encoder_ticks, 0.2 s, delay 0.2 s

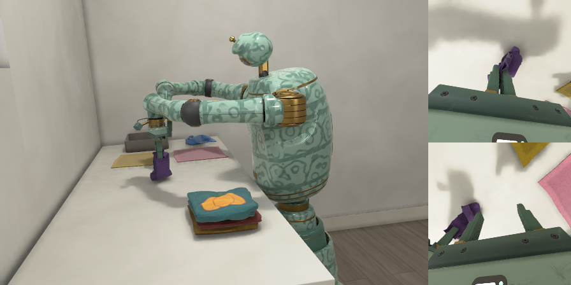R joints 116 65 -97 108 -112 102 -138, 499 -308 966, 8 14 -99, -50 -85 -16, 70. L joints 102 -12 -87 56 -130 114 48, 531 -105 922, 0 1 -100, 30 -95 -1, 5. Torso joints 239. Base. Camera 506 1371 1282, -13 -97 -22, -99 15 -6
3368,2784,945,3276,775,3210,475,70,3212,1914,1059,2690,574,3341,2600,5,239,0,0,2048

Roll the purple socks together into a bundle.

3368,2784,945,3276,775,3210,475,70,3294,1877,1074,2632,604,3405,2601,0,239,0,0,2048
